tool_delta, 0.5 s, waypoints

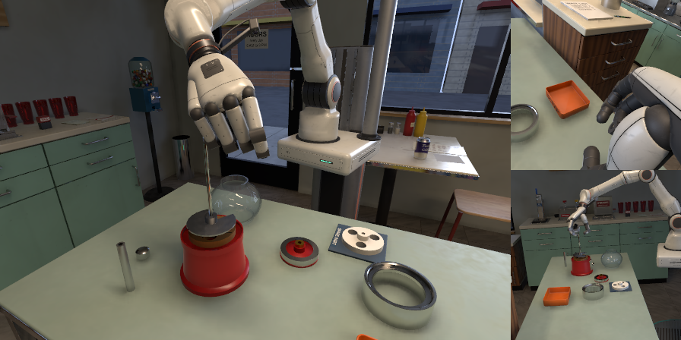R 9 160 473, 38 93 1, 14 -4 -99, 24, tips 23 35 155, 24 98 157, 9 62 106, -14 57 94, -30 56 84. Base. Camera 450, 0 38 93, 100 1 0

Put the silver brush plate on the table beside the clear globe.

R433466447494501515499t500501500i500499500m500500500r500499499l500500500 B500500500
